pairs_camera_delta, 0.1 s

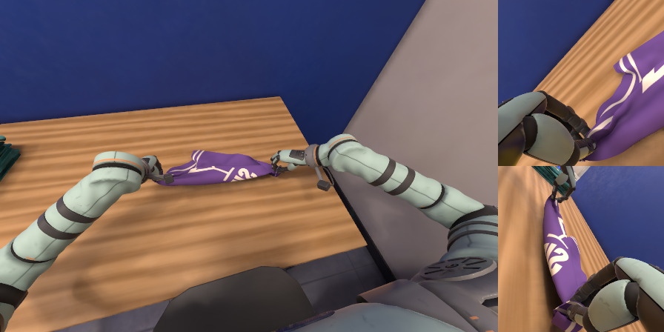R 93 12 561, -27 48 84, -85 -52 2, 0, tips 13 37 102, 16 47 104, 3 47 104. L -273 34 531, -5 57 82, 28 80 -53, 0, tips 15 -37 103, 17 -49 105, 3 -49 104. Base. Head -15 45. Camera 1339, 4 -60 -80

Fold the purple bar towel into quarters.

R: position x=+0 y=+0 z=+0 rotation rx=+0.0 ry=+0.1 rz=+0.0 thumb thumb_x=+3 thumb_y=+16 thumb_z=-8 index index_x=+1 index_y=-13 index_z=-6 middle middle_x=+0 middle_y=-5 middle_z=-3 | L: position x=-4 y=+11 z=-10 rotation rx=+0.2 ry=+3.3 rz=+4.4 thumb thumb_x=+1 thumb_y=-14 thumb_z=-6 index index_x=+0 index_y=+11 index_z=-5 middle middle_x=+1 middle_y=+6 middle_z=-3 | base forward=+0 left=+0 turn_left=+0.0 | head pan=+0.1 tilt=+0.0
